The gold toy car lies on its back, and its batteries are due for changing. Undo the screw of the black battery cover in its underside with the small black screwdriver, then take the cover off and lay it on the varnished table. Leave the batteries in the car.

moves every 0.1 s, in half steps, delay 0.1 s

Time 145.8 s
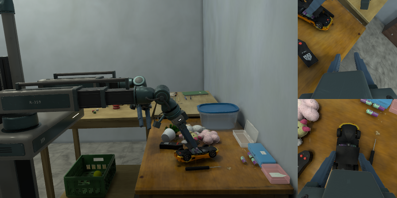C512 R537601501549587510523498403058e485547496 L491590526507568427427454450034e462547575

R403494475489504497500
R411516477491502515500
R418530485494500532500
R433532490496500540500
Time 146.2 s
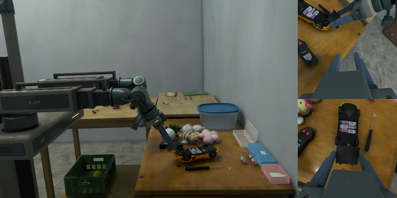C512 R517602496546588504521493402058e463547496 L491590526507568427427454450034e462547575

R446528493499500540500
R466522495499498540500
R481514495498498539500
R492508498497500533500
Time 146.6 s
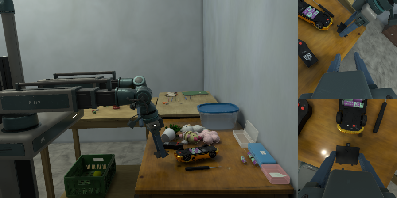C512 R507608495519598503523498403058e468547495 L491590526507568427427454450034e462547575

R496502500498500523500
R497498499
R497496499499500503500
hold
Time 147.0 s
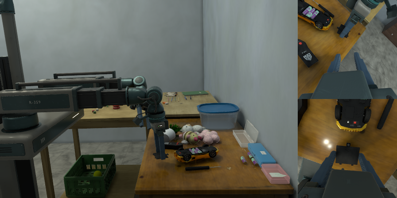C512 R506609494505600501523500403058e478547495 L491590526507568427427454450034e462547575

hold
hold
R499506498e500510500 L497506499e500510500
R499522498e502526499 L497522499e500526500
R498536501e500538500 L500536500e500538500
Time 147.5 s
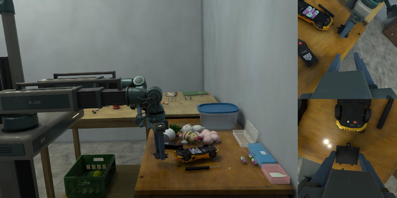C512 R506610494505600501523500403058e478547495 L491590526507568427427454450034e462547575

R498538501e500540500 L500538500e500540500
R498528501e500532500 L498528501e500532500
Re500514500 L497512499e500514500
Le500502500
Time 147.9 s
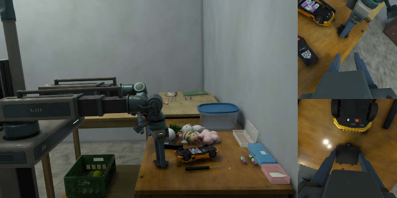C512 R506618494505600501523500403058e478555495 L491598526507568427427454450034e462555575

R498496501 L498496501
hold
hold
hold
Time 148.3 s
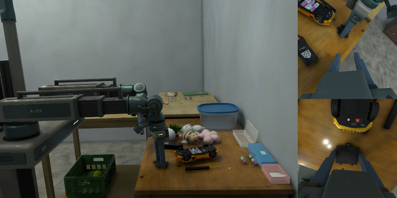C512 R506618494505600501523500403058e478555495 L491598526507568427427454450034e462555575

R499498498 L497500499
R499502498 L497502499
R498502501 L498502501
R498502501 L498502501
L498502501
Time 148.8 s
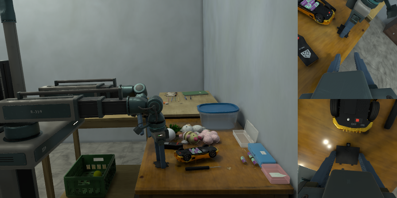C512 R506619494505600501523500403058e478556495 L491599526507568427427454450034e462556575

hold
L500498500
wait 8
R500498500500500500512
hold
hold
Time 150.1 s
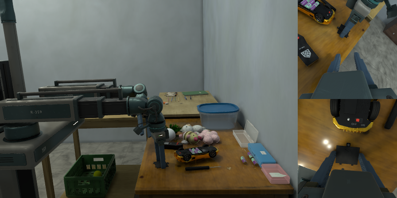C512 R506619494505600501523500403058e478556495 L491599526507568427427454450034e462556575

hold
L498498501
hold
hold
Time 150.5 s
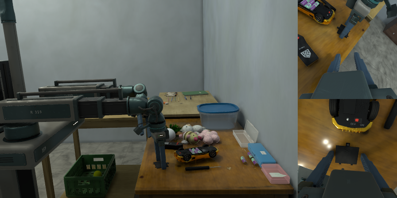C512 R506619494505600501523500403069e478556495 L491599526507568427427454450034e462556575

hold
R499492503 L500494500
R499480503e498482501 L500480500e500482500
R498462501e498466501 L497462499e500466500
R497448499e497456499 L497448499e499456503
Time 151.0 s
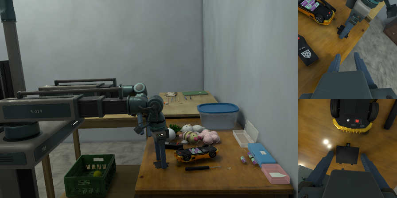C512 R507618494505600501523500403070e478555495 L491598526507568427427454450034e462555575

R497440499e497454499 L498440501e500454504
R498440501e497456499 L498442501e499456506
R498440501e498456501 L497446499e499456503
R498442501e500456500 L497448499e500456500
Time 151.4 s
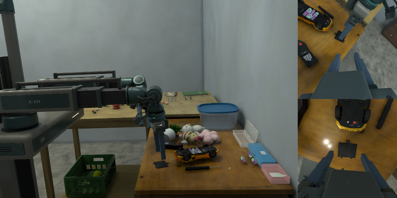C512 R506608494505600501523500403070e478545495 L491587526507567426427453451034e462545576

R497452499e502458499 L498460501e501458494
R497470499e502472499 L500476500e501472494
hold
R500500500
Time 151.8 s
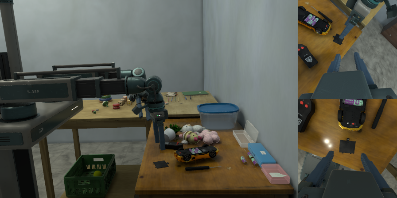C512 R506599494505600501523500403070e478536495 L491579526507568427427454450034e462536575

hold
hold
hold
hold
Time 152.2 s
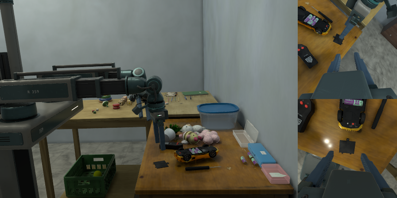C512 R506599494505600501523500403070e478536495 L491579526507568427427454450034e462536575

hold
hold
hold
hold
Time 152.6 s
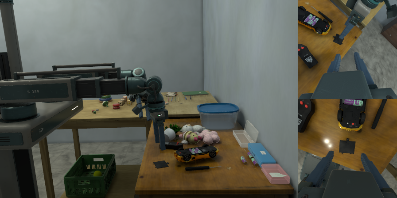C512 R506599494505600501523500403070e478536495 L491579526507568427427454450034e462536575

hold
hold
hold
hold
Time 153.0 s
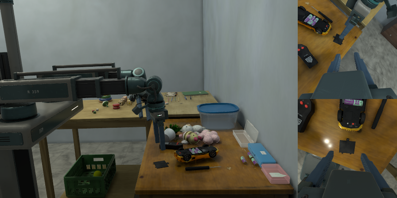C512 R506599494505600501523500403070e478536495 L491579526507568427427454450034e462536575

done
